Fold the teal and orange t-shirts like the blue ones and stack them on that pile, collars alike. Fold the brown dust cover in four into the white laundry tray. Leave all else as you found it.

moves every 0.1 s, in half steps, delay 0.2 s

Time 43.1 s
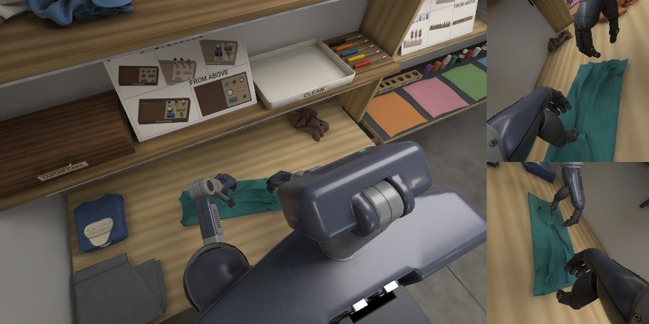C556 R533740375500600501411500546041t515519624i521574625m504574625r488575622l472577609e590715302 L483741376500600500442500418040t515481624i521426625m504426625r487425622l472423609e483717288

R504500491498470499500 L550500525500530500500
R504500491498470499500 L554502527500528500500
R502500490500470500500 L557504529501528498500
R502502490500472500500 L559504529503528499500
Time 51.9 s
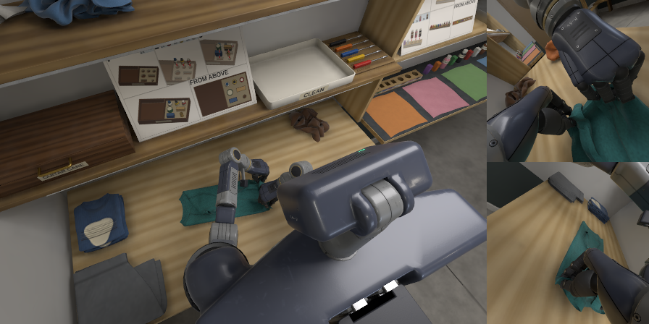C556 R523749367500600499403500477000t515539625i521554627m503554625r487548622l472549610e586718314 L515749396506600502403506477000t515462626i521446627m501449626r487453622l473451609e482705318

R462470491 L461470493501500487500
R460470490 L457472493501500487500
R458474491 L457474493504500486500
R458478491 L455478492504500486500
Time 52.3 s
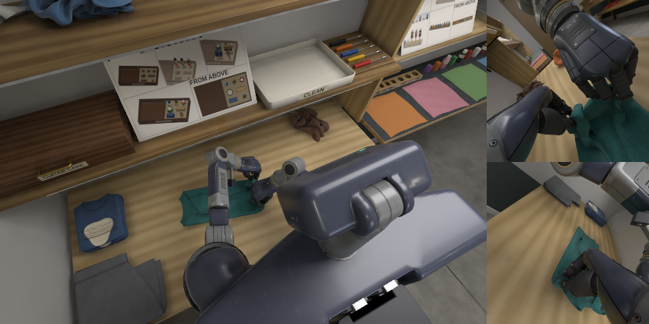C556 R515742366500600499403500477000t515539625i521554627m503554625r487548622l472549610e583718319 L507742395515599504404516477000t515462626i521446627m501449626r487453622l473451609e479705316

R458480491 L455480492501500487500
R458482491 L457482493501500489500
R456484491 L455484492502500492500
R456486491502500501500 L455486492502500492500
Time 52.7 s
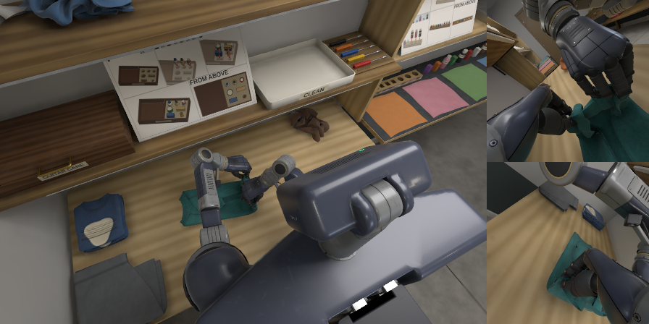C556 R505737364500600499403500477000t515539625i521554627m503554625r487548622l472549610e580718324 L498737394525597506406525478000t515462626i521446627m501449626r487453622l473451609e475705315

R455486492 L453486492502500492500
R456488491 L453488492502500492500
R459490492 L457490493502500492500
R464494492 L463494494503500493500
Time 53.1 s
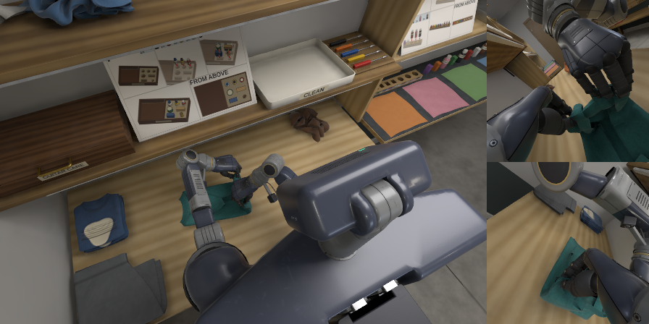C556 R495734363500600500403500477000t515539625i521554627m503554625r487548622l472549610e575717330 L488734393531595507408532478000t515462626i521446627m501449627r487453622l473451609e471704316

R472496494 L472496494503500495500
R483496494 L482496496
R493498497
L501498498
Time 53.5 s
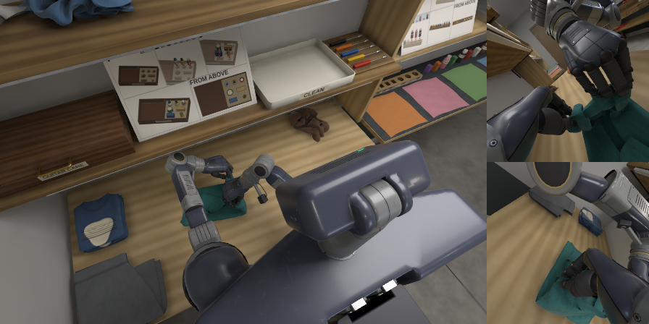C556 R488733361500600500403500477000t515539625i521554627m503554625r487548622l472549610e571716334 L481733392536593509409537479000t515462626i521446627m501448627r487453622l473451609e468703316

hold
hold
L501500498
hold
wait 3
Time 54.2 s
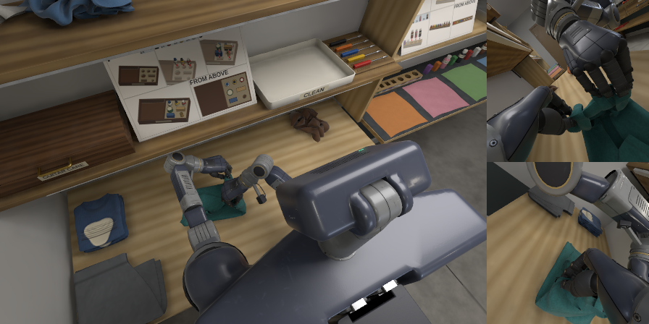C556 R487733361500600500403500477000t515539625i521554627m503554625r487548622l472549610e570716334 L479733392535593509409537479000t515462626i521446627m501448627r487453622l473451609e467702317

R495500497 L495498497
R486500496 L485498495500498500500
R476500495 L474500495500496500500
R468500494 L468502494500494500500
R459500492 L462502491499492502500
R458502491 L459502492499492502500
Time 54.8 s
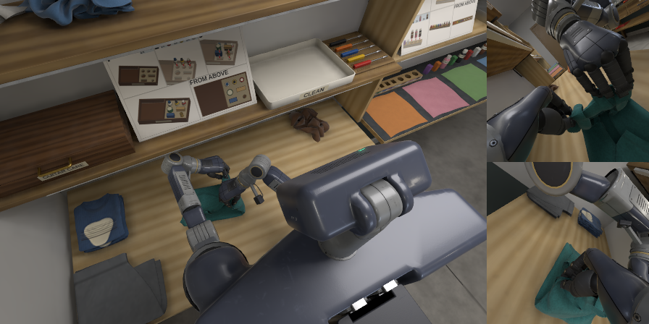C556 R484734361500600500403500477000t515539625i521554627m503554625r487548622l472549610e569715335 L476733391535593509410536477000t515462626i521446627m501448627r487453622l473451609e466702316

R459502492 L459504492499492502500
R460502490 L459506492499492502500
R460504491 L459506492499492502500
R460504491 L459506492499492502500
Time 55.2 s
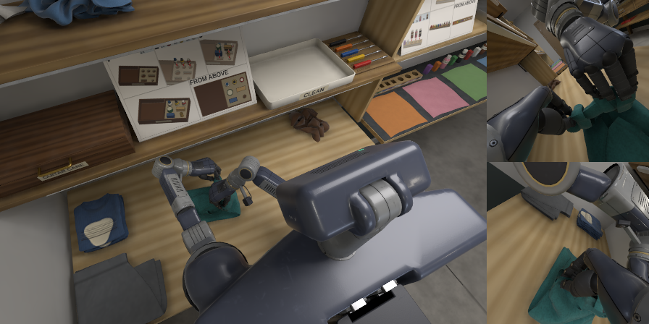C556 R476734360500600500403500476000t515539625i521554627m503554625r487548622l472549610e563713339 L468734390534593511411536472000t515462626i521446627m501448627r487453622l473451609e463702315

R459508492 L461508493499492502500
R461512493 L461512493498490504500
R463518494 L461516493499490506500
R464520492 L462518491499490506500
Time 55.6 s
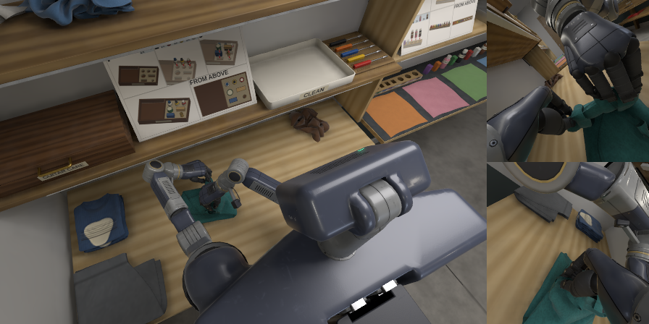C556 R465736358500600500403500476000t515539625i521554627m503554625r487548622l472549610e557711341 L458736389532594512413534466000t515462626i521446627m501448627r487453622l473451609e459700315

R466524493 L466520493498490504500
R466524493 L468522494498490504500
R470526493 L469526495497492505500
R474528495 L474526495497492507500
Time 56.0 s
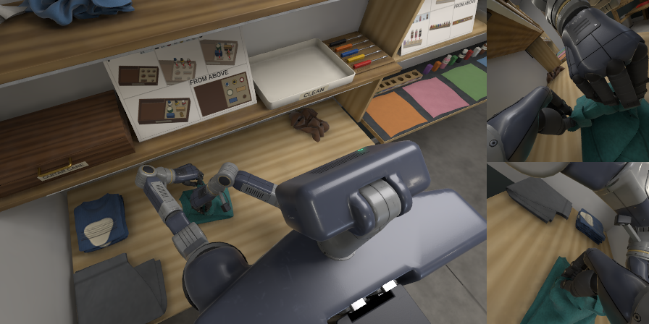C556 R458740356500600500403500476000t515539625i521554627m503554625r487548622l472549610e552708343 L450740387528595513414531460000t515462626i521446627m501448627r487453622l473451609e457700313

R478528496 L478526496497494505500
R480526495 L483526494497496505500
R486522496 L486522496499496506500
R493516497 L493516497
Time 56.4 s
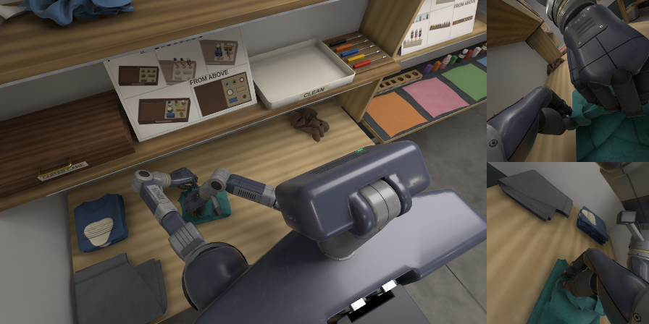C556 R450747355500600500403500477000t515539625i521554627m503554625r487548622l472549610e548706343 L442747386524596512416527453000t515462626i521446627m501448627r487453622l473451609e454699313

R497508497 L498508499499498502500
hold
hold
hold
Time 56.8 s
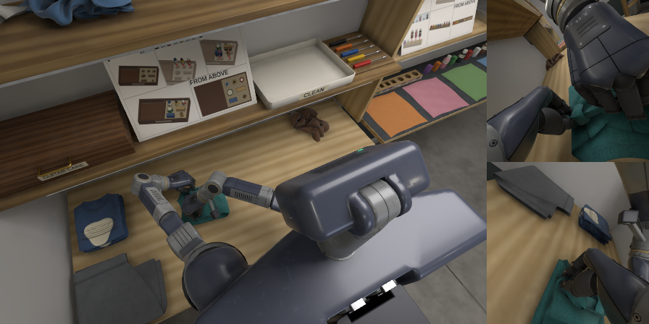C556 R447751355500600500403500476000t515539625i521554627m503554625r487548622l472549610e546705343 L440751386522597512416525451000t515462626i521446627m501448627r487453622l473451609e453698313

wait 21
R501502498 L503500497
R498506495t504534483i499481491m501493496r500503500l499503500 L502502496499498502500t505465483i498520491m504509495r500496500l499497501
R493508492t502510494i500501499m501506499r499513501l498513501 L496504494497496505500t502489494i499500499m502495498r499486501l498489501
R489508491t501487499i501515499m501518500r499521500l499523500 L495506491497496507500t500514499i500485500m501483499r500478500l499476500
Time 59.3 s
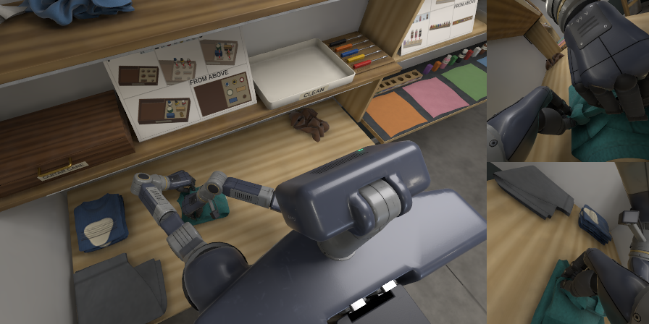C556 R447751355500600500403500477000t515539625i521554627m503554625r487548622l472549610e546705343 L440751386521597512416524451000t515462626i521446627m501448627r487453622l473451609e454699313

R484506491500502500500t501479500i503519499m501515500r500521499l501521500 L493504490497496507500t500521500i500482500m500480499r500478500l501476499
R482502492t500476500i501518498m501515500r501513499 L491502491497496507500t500523500i500481499m501482500r501487499
R479500493t500488500i501509499m500507500r501507499l502507499 L485502493497494507500t500511499i500490498m501492499r501493499
R478498494t500497500i500502500m500503500 L484500492495494506500t500502500i500497499m500498500
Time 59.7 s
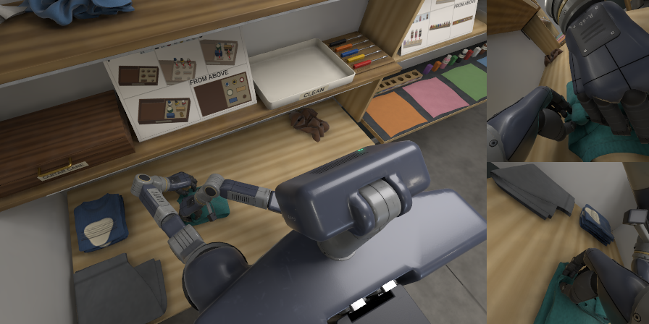C556 R445753353500600500403500477014t515535624i520562626m504565625r486564623l470567610e544703343 L438752384518598511417520449014t515466624i521438627m503437625r487436622l471434610e454700311

R478498494 L481498493495494506500i500501500
R478498494t500502500 L478498494495492506500
R478498494t500501500 L478498494497492505500t500499500
R479494493 L478498494497494505500
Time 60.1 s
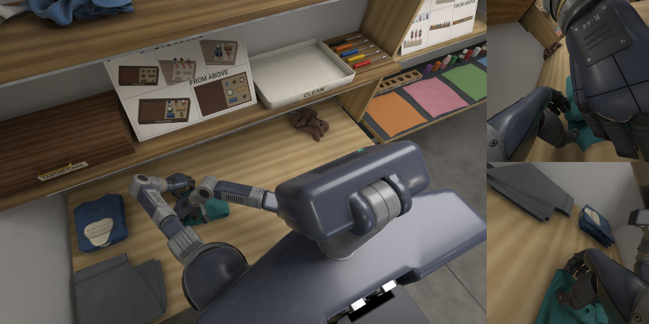C556 R439753352501600500403500477042t515518624i521575625m504575625r487575621l473577609e539700343 L434753383512599508418514444042t515482625i521425625m504425625r488425621l473423609e454700310

R480488495 L477494494497494505500
R483482494 L477488492497494505500
R489478495 L483482494498494504500
R495478497 L487478494497496501500
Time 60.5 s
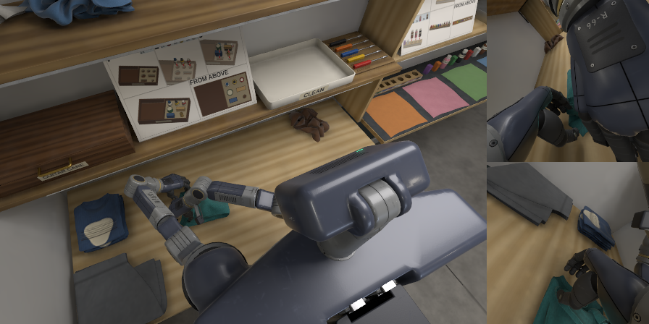C556 R434752350501600500403500477041t515519624i521575625m504575625r487575621l473577609e534696343 L428753382507600506421509440040t515481625i521426626m504425625r488425621l473423609e452700310

R498476499 L493474497499496502500
R499474497 L497472497
R501476498 L502474496500498500500
R503478499 L501474498
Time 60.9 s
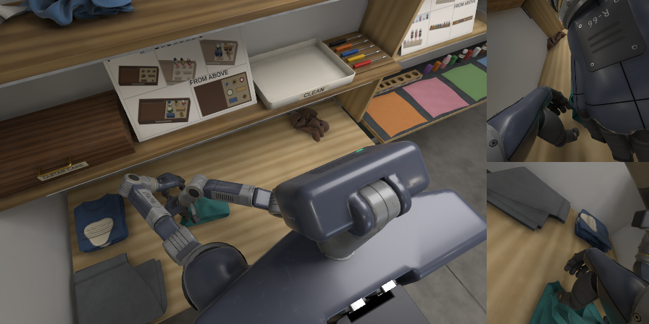C556 R431748350500600500403500477041t515519624i521575625m504575625r487575621l473577609e532694343 L424749381506600505423507437040t515481625i521426626m504425625r488425621l473423609e451699310

R502480501 L501478498
R503486499 L503484499
R503492499 L503490499
R503496499
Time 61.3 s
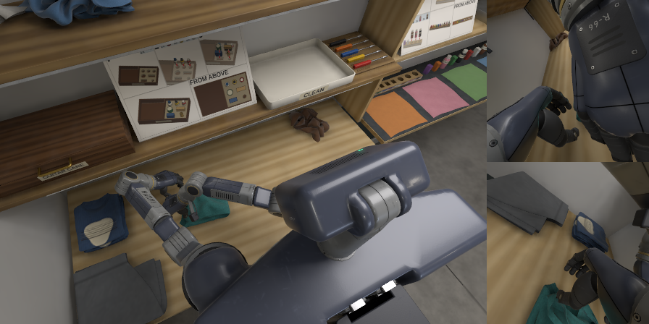C556 R431743350500600500403500477041t515519624i521575625m504575625r487575621l473577609e532694343 L424743380505600505424507436040t515481625i521426626m504425625r488425621l473423609e451699310

L503498499
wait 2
R504498500 L504498500
R507498499 L506498501 B500502500
R509498500 L511498501 B501504500
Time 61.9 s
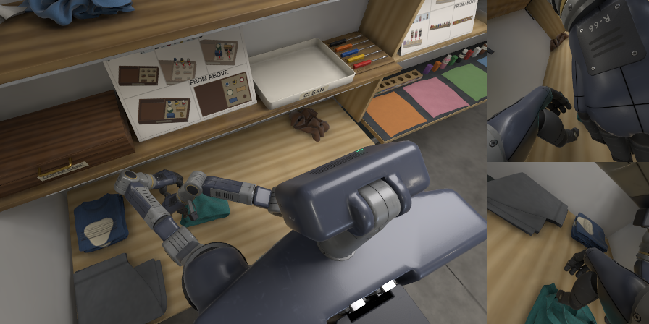C556 R431742350500600500403500477041t515519624i521575625m504575625r487575621l473577609e532693343 L424742381505600505424507436040t515481625i521426626m504425625r488425621l473423609e451699310

R511500501 L511498501 B501505500
R513500501 L513500501 B501505500
R516498503 L516498503 B501507500
R521498503 L521496503 B501508500
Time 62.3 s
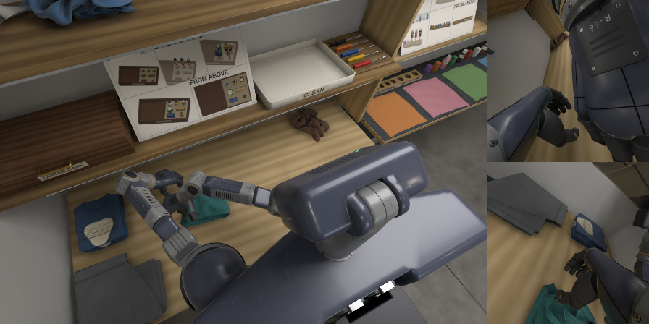C556 R431742350500600500403500477041t515519624i521575625m504575625r487575621l473577609e532694343 L424742381505600505424507436040t515481625i521426626m504425625r488425621l473423609e450699309

R522498504 L521498503 B501509500
R522498504 L522500504 B502510500
R524498505 L524498505 B502511500
R526500505 L525498507 B502512500
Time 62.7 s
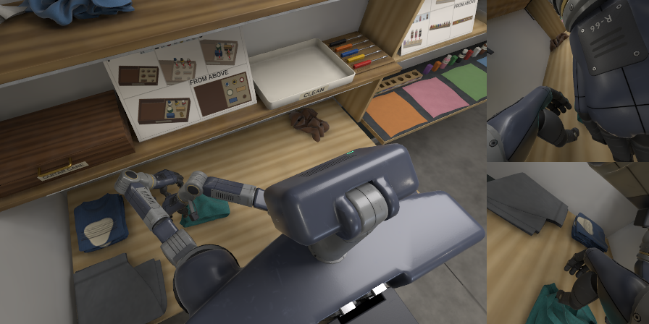C556 R431742350500600500403500477041t515519624i521575625m504575625r487575621l473577609e532697342 L424742381505600505424507436040t515481625i521426626m504425625r488425621l473423609e449701308

R528500506 L528498506 B502513500
R530498507 L529498504500498500500 B502514500
R530498507 L531498505 B502515500
R531498505 L532498508 B503515500
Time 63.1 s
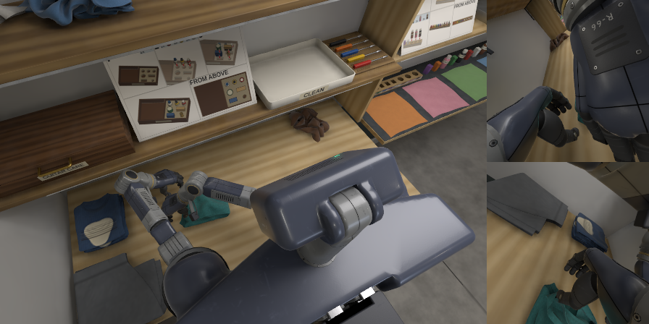C556 R431742350500600500403500477041t515519624i521575625m504575625r487575621l473577609e531701341 L424742381505600505424507436040t515481625i521426626m504425625r488425621l473423609e447703306

R532500506 L532500506 B503515500
R533500509 L533500509 B503516500
R536500508 L535498510 B502516500
R534498507 L532498506 B502516500
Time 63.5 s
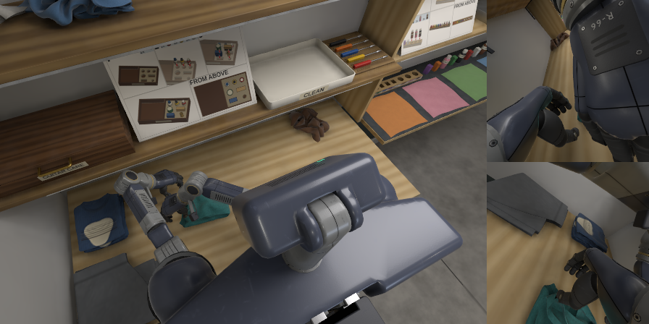C556 R431742350500600500403500477041t515519624i521575625m504575625r487575621l473577609e530704339 L424742381505600505424507435040t515481625i521426626m504425625r488425621l473423609e443704304

R534498507500498500500 L535498505 B503516500
R534498507 L534498507 B503517499
R533500509 L533500509 B503517499
R533500509 L533500509 B503516500
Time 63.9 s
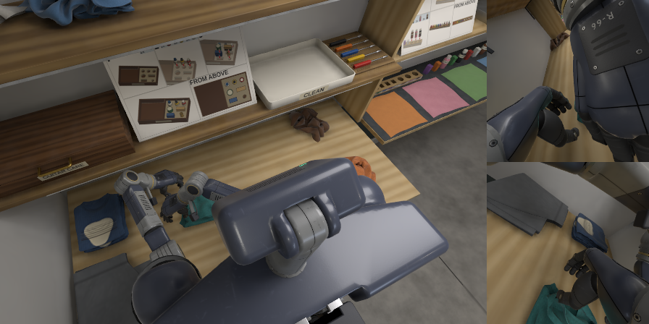C556 R431742350500600500403500477041t515519624i521575625m504575625r487575621l473577609e528707336 L424742381505600505424507435040t515481625i521426626m504425625r488425621l473423609e440706301

R532498506 L532498506 B502515500
R532498508 L532496506 B502515500
R532498506 L532496506 B502515500
R531498505 L530498507 B503515500
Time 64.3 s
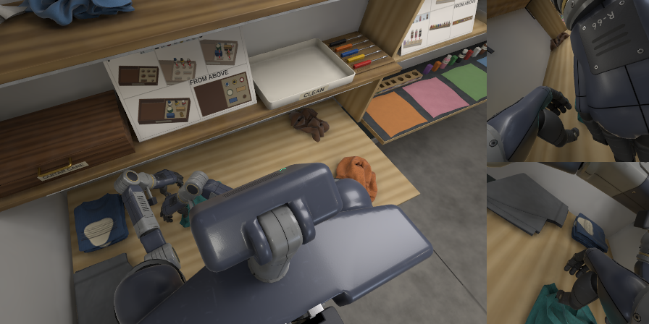C556 R431742350500600500403500477041t515519624i521575625m504575625r487575621l473577609e526710333 L424742381505600505424507435040t515481625i521426626m504425625r488425621l473423609e435707299

R527500508 L528500506 B502514500
R525500507 L526500505 B502513500
R526500505 L526498505 B502512500
R524498505 L524498505 B502511500
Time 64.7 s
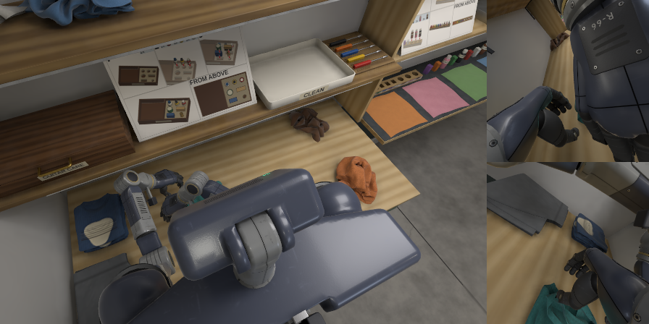C556 R431742350500600500403500477041t515519624i521575625m504575625r487575621l473577609e524712330 L424742381505600505424507435040t515481625i521426626m504425625r488425621l473423609e431708297

R521498503 L521498503 B502509500
R519498502 L519498502 B501508500
R518498504 L518500504 B501508500
R514500502 L514500502 B501507500
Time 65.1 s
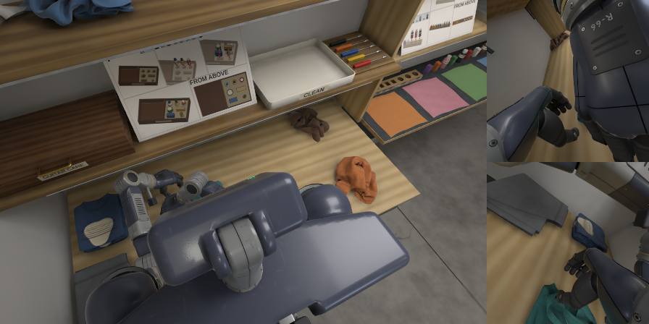C556 R431742350500600500403500477041t515519624i521575625m504575625r487575621l473577609e522713327 L424742381505600505424507435040t515481625i521426626m504425625r488425621l473423609e428709295

R511500501 L511498501 B501505500
R509498500 L510498502 B501504500
R508498502 B501503500
L504498500
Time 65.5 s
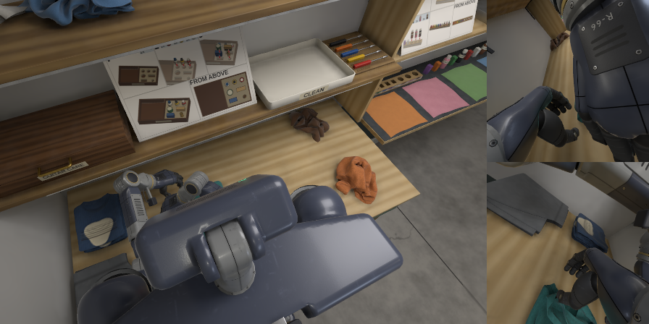C556 R431742350500600500403500477041t515519624i521575625m504575625r487575621l473577609e521714325 L424742381505600505424507435040t515481625i521426626m504425625r488425621l473423609e426709295

hold
R503498497
hold
hold
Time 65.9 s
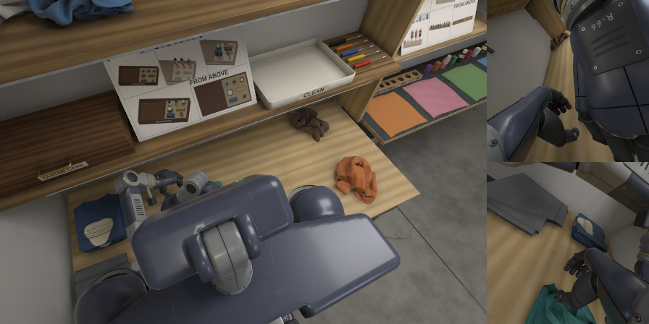C556 R431742350500600500403500477041t515519624i521575625m504575625r487575621l473577609e521714325 L424742381505600505424507435040t515481625i521426626m504425625r488425621l473423609e425709295

hold
R506498496500506500500 L504498500500502500500
R513496495500512500500 L509498500
R519494491500516500500 L513498501499504502500
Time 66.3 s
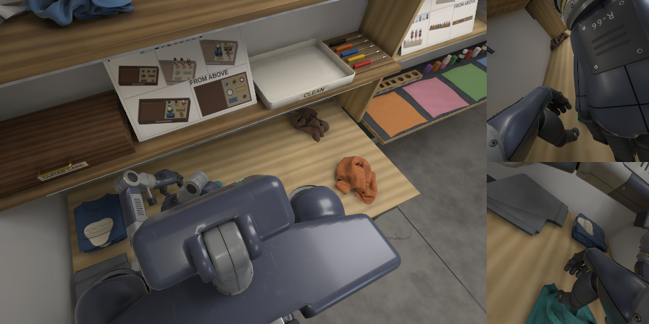C556 R431742350500600500403500477041t515519624i521575625m504575625r487575621l473577609e521714325 L424742381505600505424507435040t515481625i521426626m504425625r488425621l473423609e426709295

R525492489500522500500 L515498500499506502500
R527490488500526500500 L517498501499508502500
R530490487502528501500 L519498502499508502500
R530492487502530501500 L520498505499508502500
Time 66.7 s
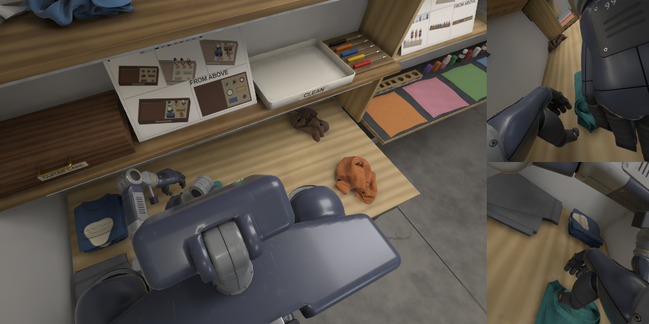C556 R435741349500600500401500489041t515519624i521575625m504575625r487575621l473577609e525716321 L426742381505600504422506438040t515481625i521426626m504425625r488425621l473423609e426708295

R529494489500530500500 L520498505499508502500
R528494491500528500500 L521498503499508502500
R528494491500528500500 L521498503499508502500
R529496494501530498500 L521498503499508502500
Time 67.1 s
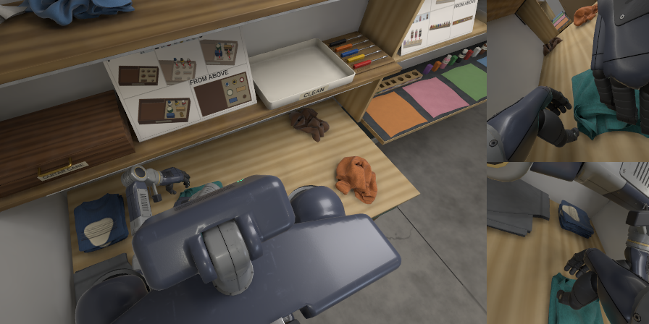C556 R441740346500600500401500512041t515519624i521575625m504575625r487575621l473577609e532717314 L430742382504600503418505443040t515481625i521426626m504425625r488425621l473423609e426707297

R528496495501530498500 L521498503499508502500
R527496495500528500500 L521498503499508502500
R526498496499528502500 L520498505499508502500
R527500499499530502500 L522500504499508502500
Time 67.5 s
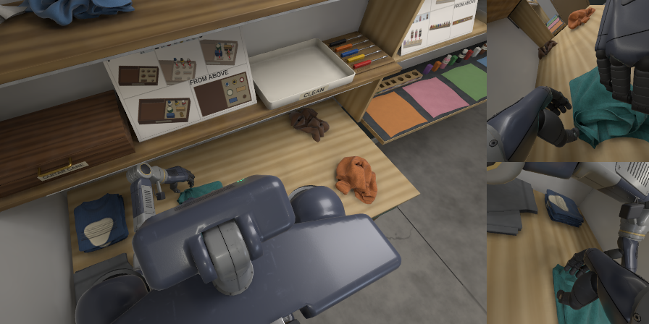C556 R448738345500600500407500536041t515519624i521575625m504575625r487575621l473577609e538718309 L435742383502600502414503448040t515481625i521426626m504425625r488425621l473423609e426706299

R526500501498530499500 L522500504499508502500
R526500501498528499500 L521498503499508502500
R528500502499528502500 L521498503499508502500
R528500502499530502500 L522498504499506502500
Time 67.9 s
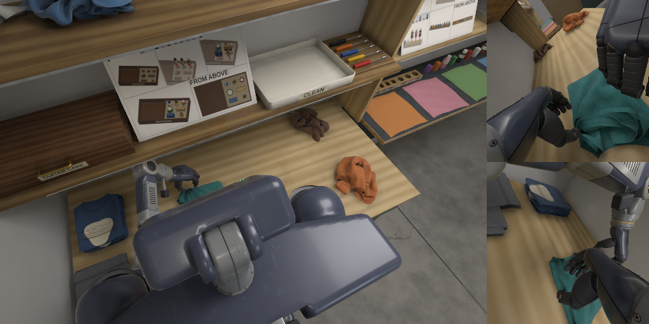C556 R453738346499600499416500554041t515519624i521575625m504575625r487575621l473577609e542718305 L439742385501600501412501453040t515481625i521426626m504425625r488425621l473423609e427705302

R528500502499530502500 L522498504499504502500
R526502501499530502500 L522500504500504500500
R525502503499530502500 L522500504500504500500
R525502503497528501500 L521500503502504501500
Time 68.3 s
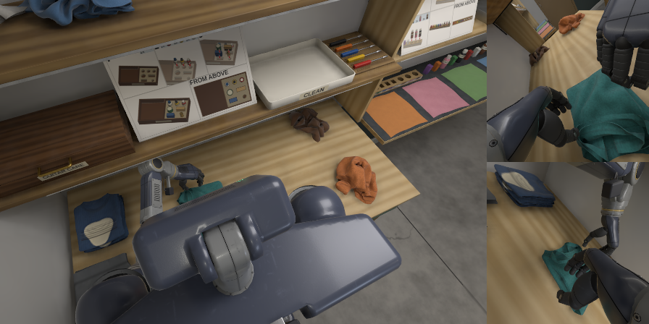C556 R460739347497600499432499574041t515519624i521575625m504575625r487575621l473577609e547717302 L444742386500600500409500458040t515481625i521426626m504425625r488425621l473423609e428704304

R525502503497528501500 L521500503502504501500
R524500505499530502500 L523500502500504500500
R524500505499530502500 L522500504500504500500
R522502506499528502500 L522502504500504500500
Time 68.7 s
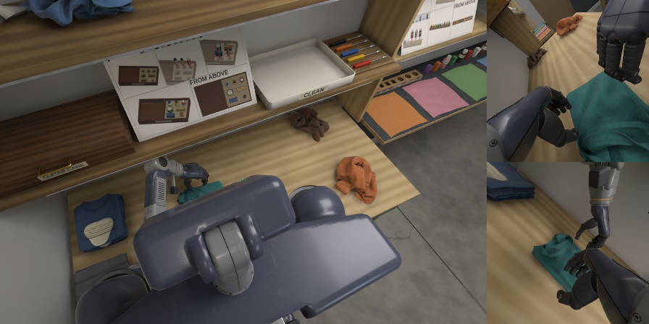C556 R465739348495600498451499587041t515519624i521575625m504575625r487575621l473577609e549716300 L448742387500600500408500461040t515481625i521426626m504425625r488425621l473423609e429704305

R520502505500528500500 L524502505500504500500
R519502507500530500500 L524502505501504498500
R516504508499530502500 L522502504
R516504509499530502500 L523500502500504500500
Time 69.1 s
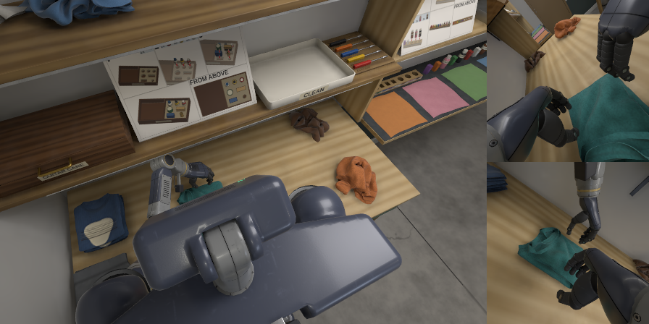C556 R469740349494600498468499595041t515519624i521575625m504575625r487575621l473577609e551716299 L453743388499600500407499463040t515481625i521426626m504425625r488425621l473423609e431703307

R513506510499530502500 L523502502
R511508514499528502500 L524502505500504500500
R510508516500528500500 L524502505
R509508519502530501500 L524502505502504501500
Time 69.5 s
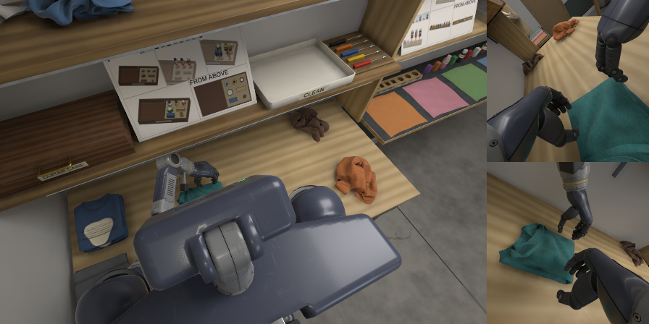C556 R473741352491600500494500600041t515519624i521575625m504575625r487575621l473577609e549716300 L459744389500600500406500466040t515481625i521426626m504425625r488425621l473423609e432702308

R506510520501530503500 L523504502502504501500
R505510518499526502500 L523502502500504500500
R506508516500524500500 L521502503
R505506513502520501500 L516502503501502498500
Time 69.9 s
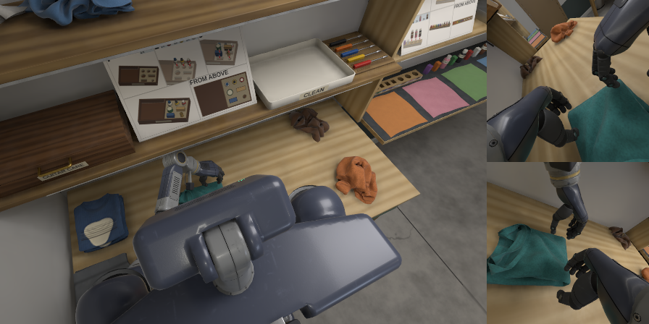C556 R474743357490599502516500599041t515519624i521575625m504575625r487575621l473577609e546717303 L464744391499600500405500469040t515481625i521426626m504425625r488425621l473423609e434701310

R502504510502512501500 L511500501
R501502503500506500500 L505498498
hold
hold
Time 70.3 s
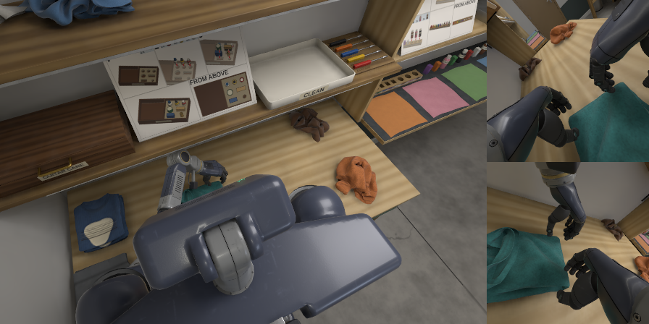C556 R475745360490599503528500596041t515519624i521575625m504575625r487575621l473577609e543718305 L467745392500600500405500470040t515481625i521426626m504425625r488425621l473423609e435700311

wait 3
R498500499 L496500498
hold
R499498497
hold
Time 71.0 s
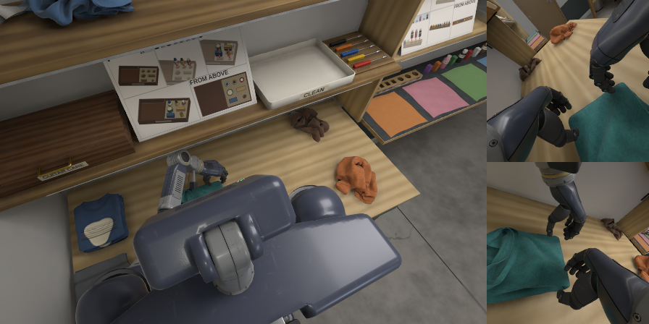C556 R475745360490599503529500596041t515519624i521575625m504575625r487575621l473577609e543718305 L467745392500600500405500470040t515481625i521426626m504425625r488425621l473423609e435700311

hold
R501500503500502500500 L501502498
R501502507500504500500 L501506498
R502506510498506499500 L500510500
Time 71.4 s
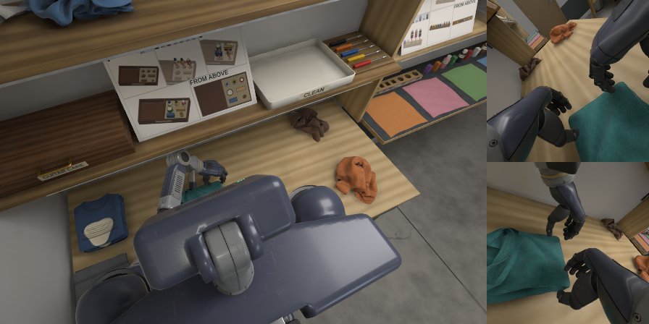C556 R475745360490599503529500596041t515519624i521575625m504575625r487575621l473577609e543718305 L467745392500600500405500470040t515481625i521426626m504425625r488425621l473423609e435700311

R503508512499508497500 L497512501
R504510515499508497500 L497514501499498502500
R504514515501508498500 L498516499
R502516510501510498500 L500518500
